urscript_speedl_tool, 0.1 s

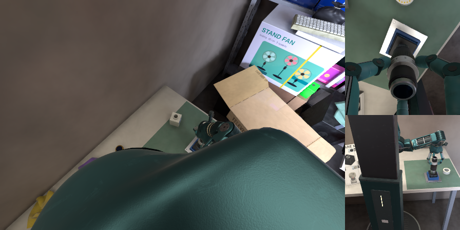R 154 759 255, 0 100 1, 71 0 -70, 47, tips 0 -31 152, 28 16 153, -29 16 152. Base. Camera 915, 0 89 46, 100 0 0

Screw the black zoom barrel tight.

speedl(in_tool([0.000, 0.000, 0.000, -0.03, -0.01, 0.88]), a=5)
rq_move(198)
set_thumb([0.000, 0.021, -0.007])
set_index([-0.031, -0.013, -0.014])
set_middle([0.025, -0.020, -0.008])
set_base([0.000, 0.000, 0.00])
